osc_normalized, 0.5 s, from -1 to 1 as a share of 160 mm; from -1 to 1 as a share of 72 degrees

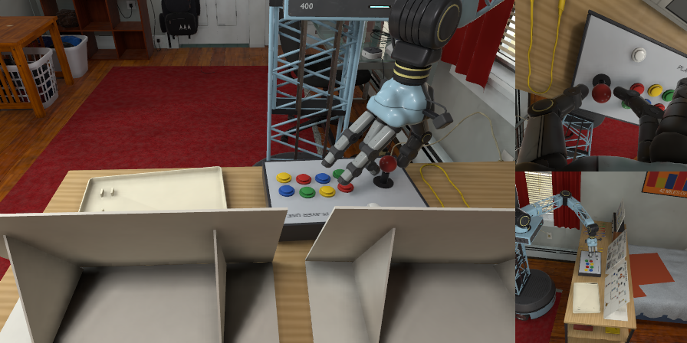R 683 90 103, 0 1 -100, 40 -92 0, 44, tips 0 -34 175, 30 125 157, 0 33 178, -30 125 157. Camera 1319 -152 537, -81 -3 -59, -4 100 0

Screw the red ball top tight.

[0.001, -0.003, -0.002, -0.005, 0.000, 0.604, 0.42, 0.000, 0.000, 0.000, 0.000, 0.000, 0.000, 0.000, 0.000, 0.000, 0.000, 0.000, 0.000]
